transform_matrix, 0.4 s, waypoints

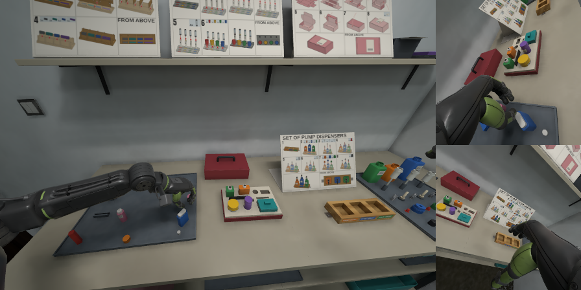R 333 -335 464, -1 0 -100, 100 0 -1, 96, tips 15 -12 123, 21 106 124, 4 106 125, -13 107 122, -28 104 102. L 459 202 124, 1 -2 -100, -78 63 -2, 15, tips 16 -34 122, 23 -63 124, 6 -64 124, -10 -40 64, -21 -39 59. Base. Head 10 30. Camera 111 15 606, 85 15 -51, 17 -99 0
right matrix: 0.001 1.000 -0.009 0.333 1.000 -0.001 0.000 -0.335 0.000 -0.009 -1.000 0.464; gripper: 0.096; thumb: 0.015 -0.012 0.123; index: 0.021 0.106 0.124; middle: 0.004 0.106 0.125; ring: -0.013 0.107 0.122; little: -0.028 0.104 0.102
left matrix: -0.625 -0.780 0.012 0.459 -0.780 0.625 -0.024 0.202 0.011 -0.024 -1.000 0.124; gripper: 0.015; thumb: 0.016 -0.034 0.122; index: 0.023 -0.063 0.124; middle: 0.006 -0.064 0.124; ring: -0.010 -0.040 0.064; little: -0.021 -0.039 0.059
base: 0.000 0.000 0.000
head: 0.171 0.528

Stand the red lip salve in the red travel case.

right matrix: 0.001 1.000 -0.009 0.333 1.000 -0.001 -0.001 -0.335 -0.002 -0.009 -1.000 0.464
left matrix: -0.654 -0.757 0.003 0.407 -0.757 0.653 -0.013 0.337 0.007 -0.011 -1.000 0.124; gripper: 0.025; thumb: 0.015 -0.027 0.124; index: 0.024 -0.067 0.126; middle: 0.006 -0.067 0.125; ring: -0.010 -0.040 0.065; little: -0.021 -0.038 0.059
